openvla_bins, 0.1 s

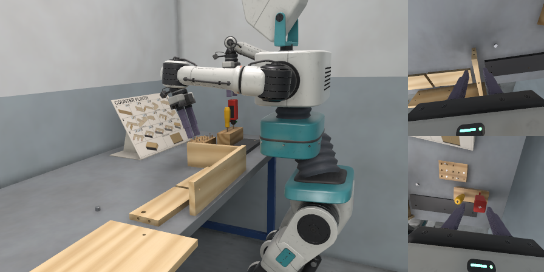R 146 -217 1742, 4 98 20, 46 -19 87, 66. L -43 -9 1361, 32 95 5, 45 -20 87, 44. Base. Camera 420, -3 -98 -21

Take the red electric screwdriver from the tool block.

128 128 128 128 128 128 131 128 128 128 128 128 128 87 128 128 128
